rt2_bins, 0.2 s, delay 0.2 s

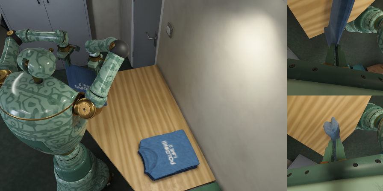R 378 -99 398, 0 0 -100, -100 0 0, 6. L 380 106 405, -1 -1 -100, -100 -2 1, 5. Base. Camera -484 -644 1381, 62 16 -77, 31 -95 5

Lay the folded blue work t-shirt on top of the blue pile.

0 128 128 128 128 128 128 246 128 128 128 128 128 128 255 115 107 105
